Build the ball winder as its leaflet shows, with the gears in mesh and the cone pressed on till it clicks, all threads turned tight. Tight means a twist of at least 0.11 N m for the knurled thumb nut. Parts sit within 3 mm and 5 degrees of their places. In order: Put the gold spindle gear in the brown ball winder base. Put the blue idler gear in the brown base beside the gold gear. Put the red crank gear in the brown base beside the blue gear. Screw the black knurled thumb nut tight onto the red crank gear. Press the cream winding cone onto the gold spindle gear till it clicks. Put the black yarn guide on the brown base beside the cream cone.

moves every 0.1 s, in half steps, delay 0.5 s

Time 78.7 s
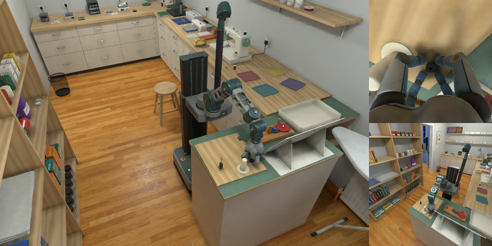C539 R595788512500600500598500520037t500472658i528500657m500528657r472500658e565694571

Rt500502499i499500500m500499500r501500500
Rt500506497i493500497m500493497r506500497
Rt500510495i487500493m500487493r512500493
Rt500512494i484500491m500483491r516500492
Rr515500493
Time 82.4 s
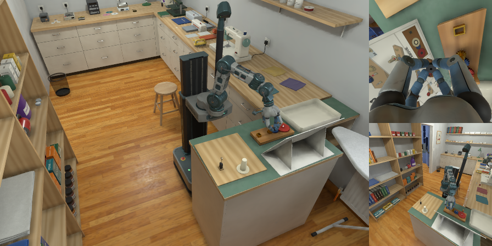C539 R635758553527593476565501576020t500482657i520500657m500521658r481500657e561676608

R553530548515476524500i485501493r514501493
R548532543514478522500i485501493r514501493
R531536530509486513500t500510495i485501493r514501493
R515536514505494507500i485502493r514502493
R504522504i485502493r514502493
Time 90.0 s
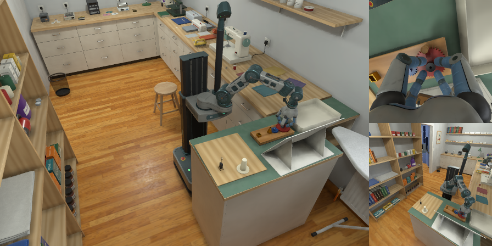C539 R663776581495599511583510445032t500474657i525500657m500525657r474500658e605691605

R500500500503396488500
R500500500503396488500
R500500500505396489500
R500502500505396489500
R500502500506396487500
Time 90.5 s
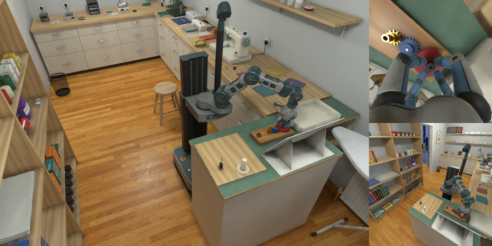C539 R663776582496599512593500537032t500474657i525500657m500525657r474500658e602693601

R498502500506396487500
R500504500506396487500
R500504500503396488500
R500502500503420490500
R500502500503460494500
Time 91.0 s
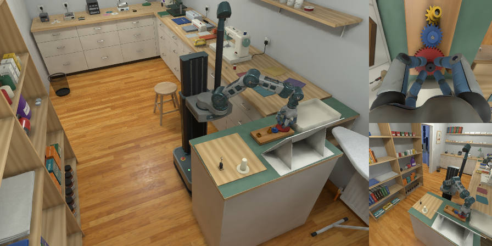C539 R663776582495599511523490597032t500474657i525500657m500525657r474500658e601695598

hold
R500500500
Rt500504500i496500500m500495500r506500499
hold
Rt500504500i496500500m500495500r505500500
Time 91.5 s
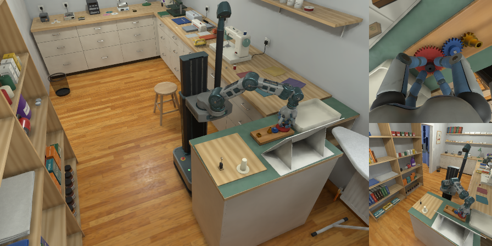C539 R663777582495599511443488581032t500474657i525500657m500525657r474500658e599699595

Rt500504500i496500500m500495500r499500500
Rt500500501i501500500m500499500r501500500
Rt500503499i495500498m500494497r507500497
Rt500506496i490500495m500489494r513500494
Ri491500496m500490495r510500495
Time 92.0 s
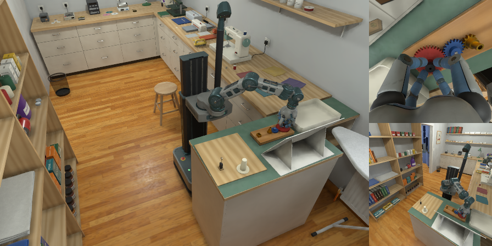C539 R663777582496599512441488580025t500478657i522500657m500522657r478500657e599700595

R500500500498524504500t500506497i491500496m500490495r511500495
R500500500497568508500
R500498500495600511500i490500496m500489495
R500498498494610513500t500507497i489500495m500488494r512500494
R498500498494612513500t500508497i487500494m500486494r514500494
R498500500494612513500t500508496i486500493m500485493r514500493
R498498500494612513500r514500494
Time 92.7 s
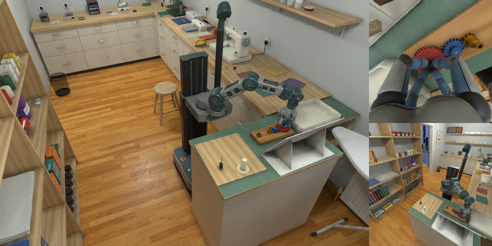C539 R663777582495599511447488584021t500479656i520500657m500520657r480500657e600699595

R498498498496612514500m500486493
R498498498496612514500r513500494
R498500500496612514500
R498500500494612513500
R498500500494610513500
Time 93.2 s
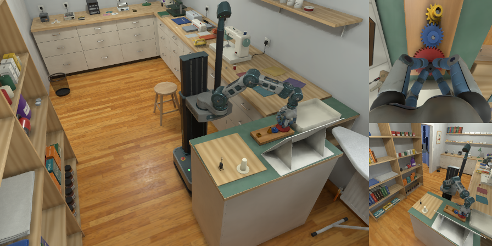C539 R663777582496599511541491591020t500480657i520500657m500519657r480500657e601695599

R498500500496610514500
R498500500496612514500
R498500500496612514500
R498500500496610514500
R498500500496610514500
